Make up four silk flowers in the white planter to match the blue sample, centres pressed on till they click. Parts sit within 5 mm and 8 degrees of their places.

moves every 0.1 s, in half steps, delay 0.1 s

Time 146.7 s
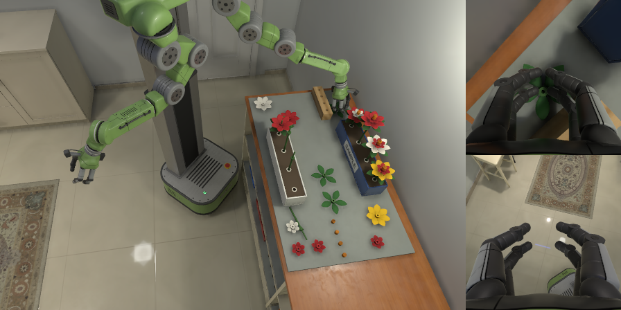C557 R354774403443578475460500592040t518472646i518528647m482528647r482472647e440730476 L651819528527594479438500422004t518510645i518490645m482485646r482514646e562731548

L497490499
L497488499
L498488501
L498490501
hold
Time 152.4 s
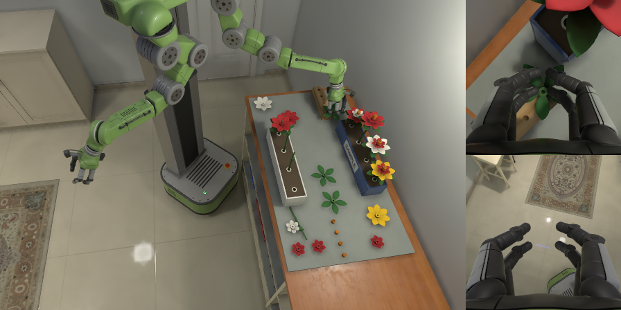C557 R354774403443578475460500592040t518472646i518528647m482528647r482472647e440730476 L636805510528594479438501421004t518510645i518490645m482485646r482514646e545737542

L451512436
L450514434
L454514432
L455514431
L455516431
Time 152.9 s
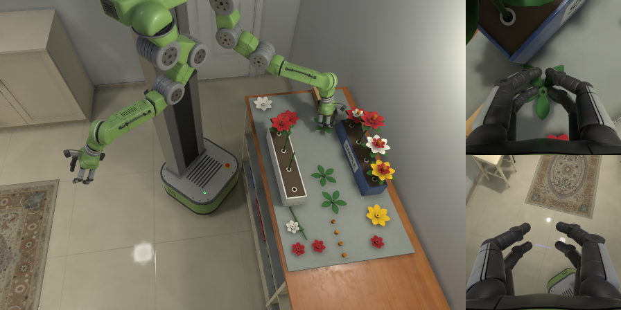C557 R354774403443578475460500592040t518472646i518528647m482528647r482472647e440730476 L624809492527594479438501422004t518510645i518490645m482485646r482514646e537740537

L458516432
L461522437
L468528447
L479532470
L492530491
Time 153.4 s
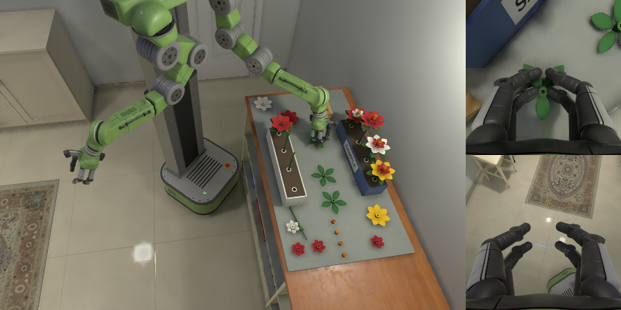C557 R354774403443578475460500592040t518472646i518528647m482528647r482472647e440730476 L613815475527594480438501421004t518510645i518490645m482485646r482514646e534741530

L498518501
hold
hold
hold
hold
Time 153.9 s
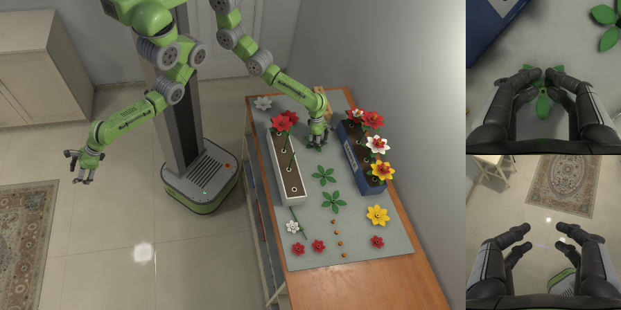C557 R354774403443578475460500592040t518472646i518528647m482528647r482472647e440730476 L612819474527594479438501422004t518510645i518490645m482485646r482514646e534741529

hold
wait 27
L498500501
L498502501t500502500i500498500m500502499r500498499
L498500501t500508501i500492501m500496500r500504500
L499492503t500513501i500487501m500491500r500509500
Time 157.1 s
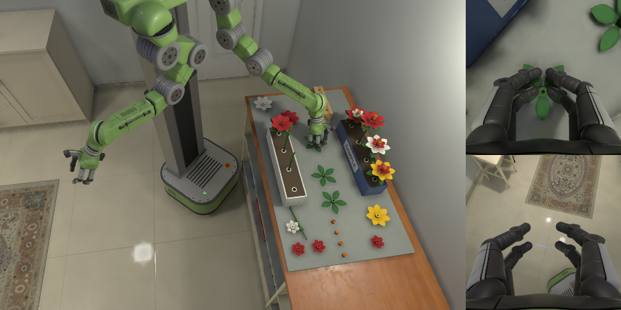C557 R354774403443578475460500592040t518472646i518528647m482528647r482472647e440730476 L612819473527594479438501422006t518511645i518489645m482485646r482515646e534742529

L499476503t500512501i500487502m500491501r500510501
L495456503
L479436508r500504500
L462420514
L450412519
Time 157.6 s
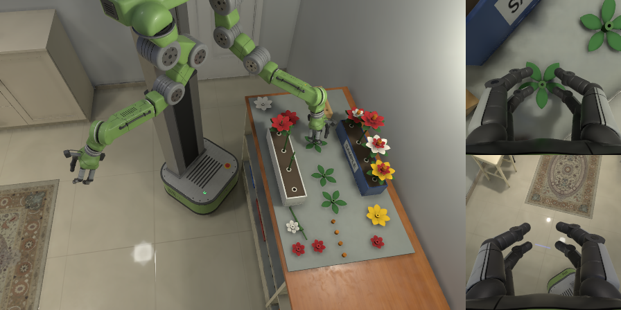C557 R354774403443578475460500592040t518472646i518528647m482528647r482472647e440730476 L611811474528594479438501422033t518525647i518475647m482476647r482524647e531741531

L446408519
L446410519
L449418517
L460434515e476490515
L472452512
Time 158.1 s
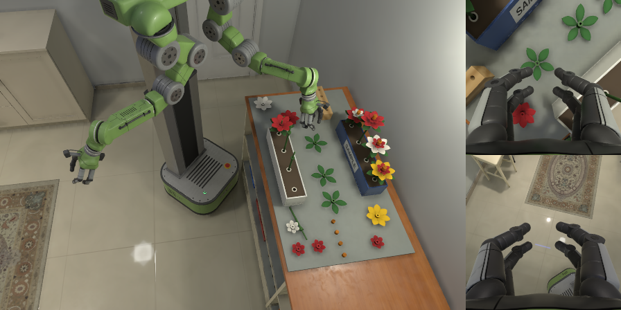C557 R353774403443578475460500592040t518472646i518528647m482528647r482472647e440730476 L597788479528594479438501422034t518525647i518475647m482475647r482525646e519737538

L485474507
hold
L498500501
hold
hold
